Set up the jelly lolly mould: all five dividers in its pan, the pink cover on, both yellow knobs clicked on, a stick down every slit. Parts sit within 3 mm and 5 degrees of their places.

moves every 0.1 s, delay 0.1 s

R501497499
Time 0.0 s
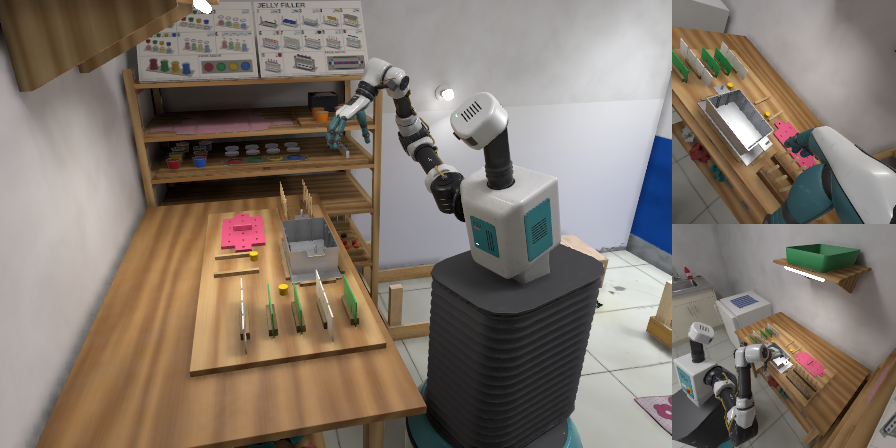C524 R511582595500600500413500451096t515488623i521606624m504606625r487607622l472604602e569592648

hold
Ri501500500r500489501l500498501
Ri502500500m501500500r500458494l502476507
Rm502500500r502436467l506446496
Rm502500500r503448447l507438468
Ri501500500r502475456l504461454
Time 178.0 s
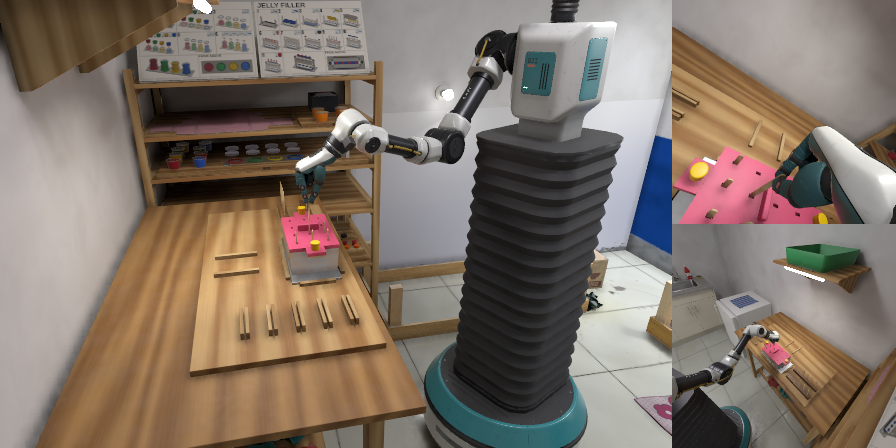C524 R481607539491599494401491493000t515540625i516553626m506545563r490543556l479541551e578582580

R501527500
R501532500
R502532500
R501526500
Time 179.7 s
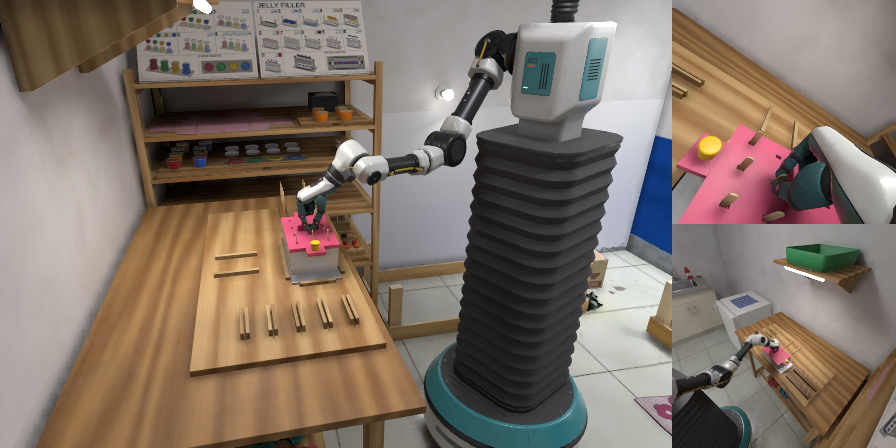C524 R480627539491599494401491493000t515537625i516555626m506545563r490543556l479541552e580585582

Rt500494500i499507500m500497506r500499504l500499503
Rt500499500m500499506r500497504l501498503
Rm500501504r500498504l501498503
Rm500501504
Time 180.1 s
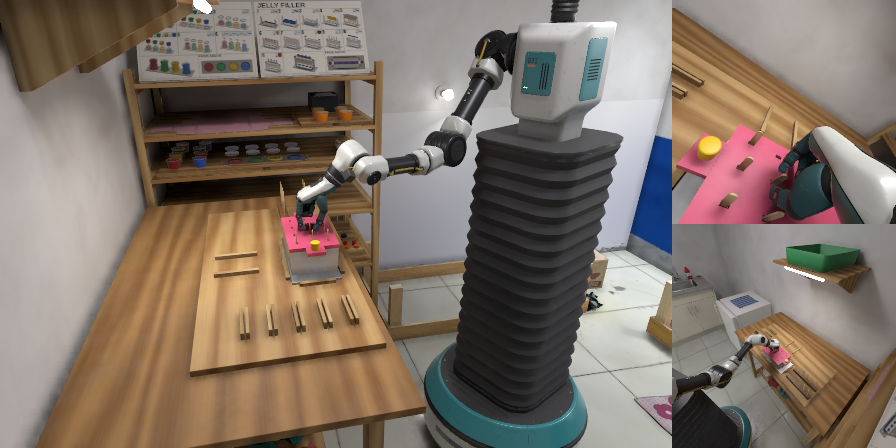C524 R480627539491599494401491493009t515530624i515564626m506543570r490541561l479539556e580585582

R500497500
R499495499m500500502r500500502l500500501
R497494499m500500502r500500502l500500501
R496493499m500500501
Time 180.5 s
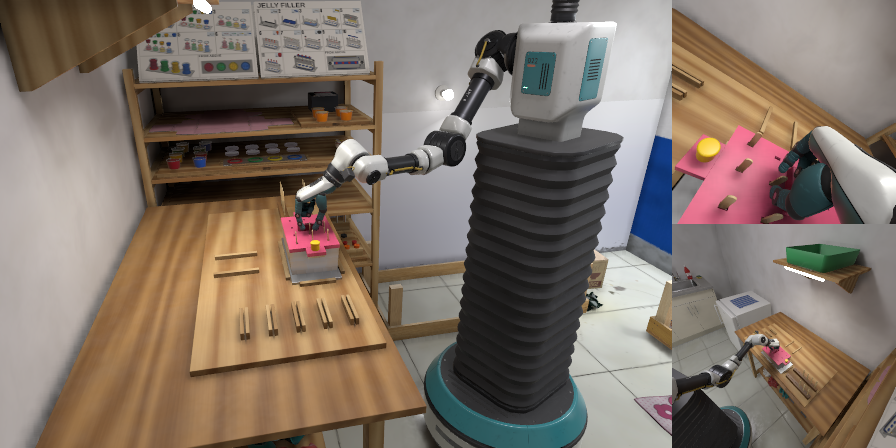C524 R480626539491599494401491493008t515530624i515564626m506544573r490540564l479538558e579584582

R496490500l500501501
R498484500
R499481506500499500500
R496481516
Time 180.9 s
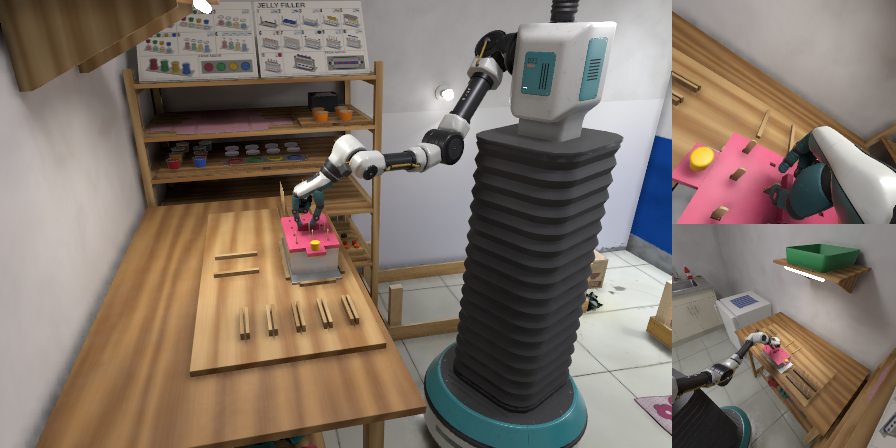C524 R478622539491599494401491493008t515530624i515564626m506543574r490540565l478539559e578583581

R492486532501498499500
R487492546502498498500
R484497554502497498500
R482498558501497498500
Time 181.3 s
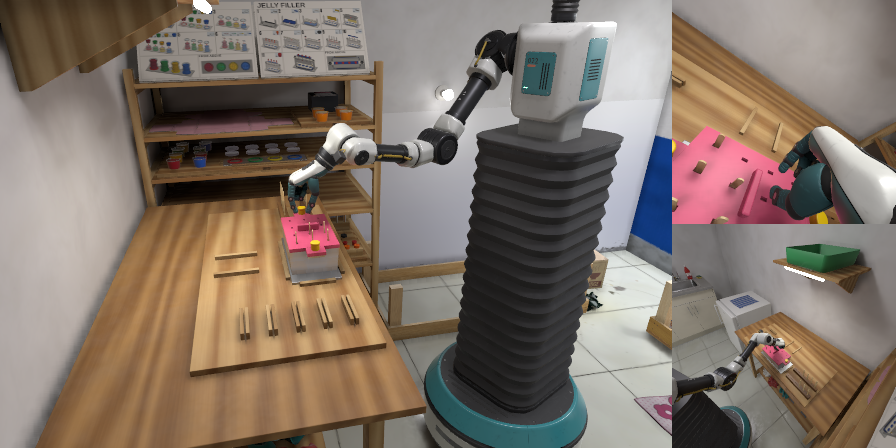C524 R474618553493600496401492490008t515530624i515564626m506543574r490540566l478539559e575584588

R482498558501497498500
R483497557502497498500
R483498557502497498500
R483498558502497498500
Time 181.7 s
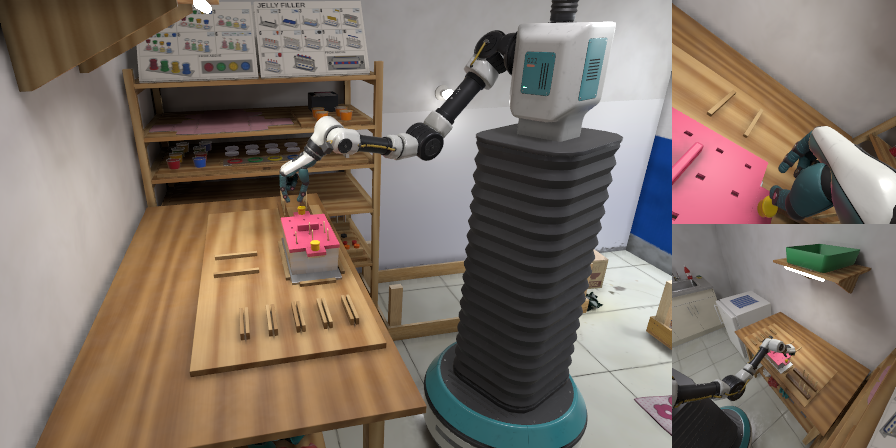C524 R467618575496600497401495486008t515530624i515564626m506543574r490540566l478539559e568584604

R483497558501498498500
R483497558501498498500
R484498554501497499500
R486499546501497499500
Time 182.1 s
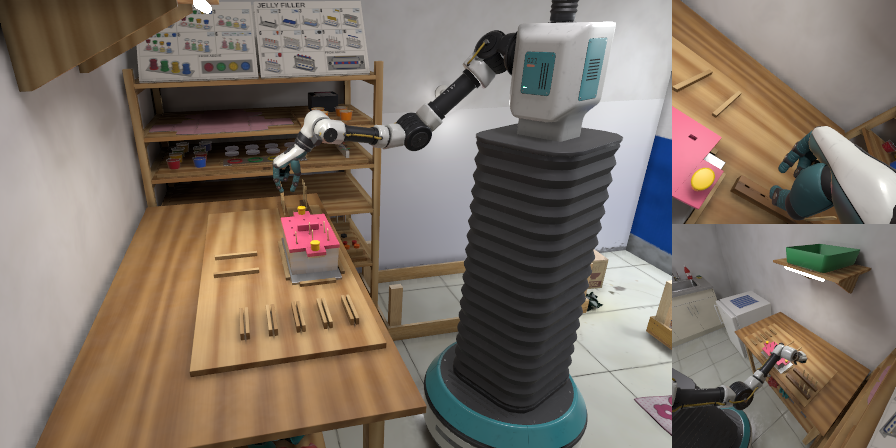C524 R459618598499600499402499483008t515530624i515564626m506543574r490540566l478539559e562580620

R491502533501498499500
R495506520
R499508509
R500504503
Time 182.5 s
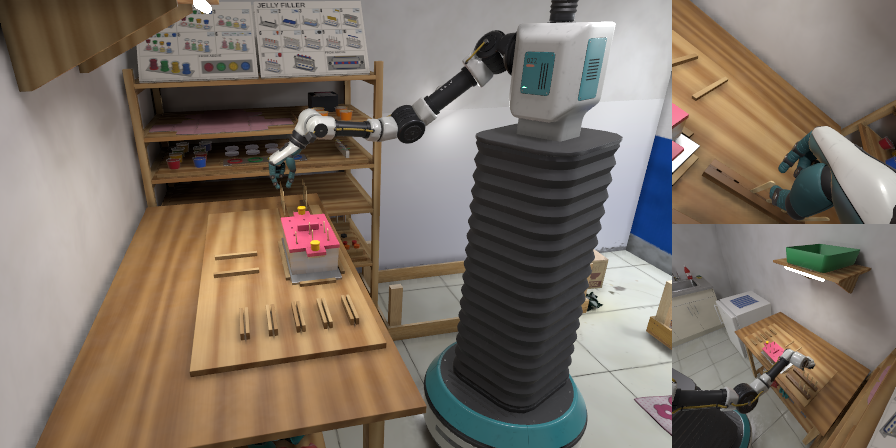C524 R456620610500600499402500480008t515530624i515564626m506543574r490540566l478539559e559575627

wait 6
R502497500
hold
hold
hold
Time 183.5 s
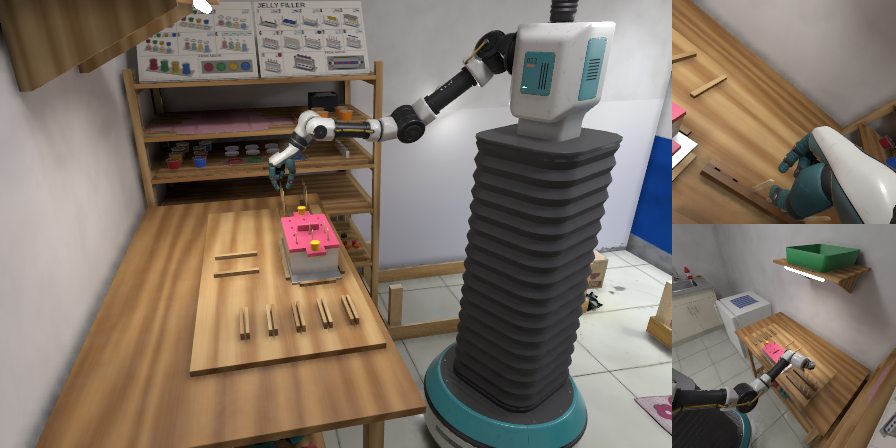C524 R455621611500600500402500480008t515530624i515564626m506543574r490540566l478539559e559575627

R502505499t500505500i501493500
R502512499
R502516498i501493500
R502515498t500504500i501493500
R502509499t500504500i501494499
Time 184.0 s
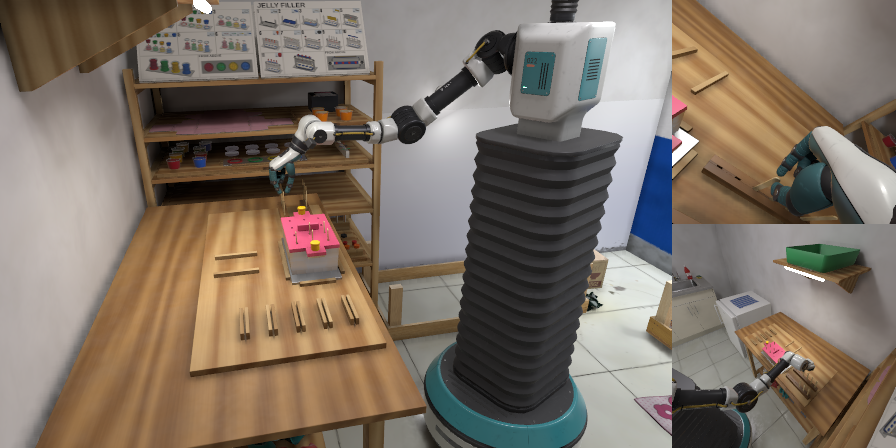C524 R455624611500600500402500480001t515534624i516558626m506543574r490540566l478539559e559576625

Rt500504500i501494499
Rt500505500
Rt500502499i500497499
Rt501506497i501493497m500500498r500501499l501500499
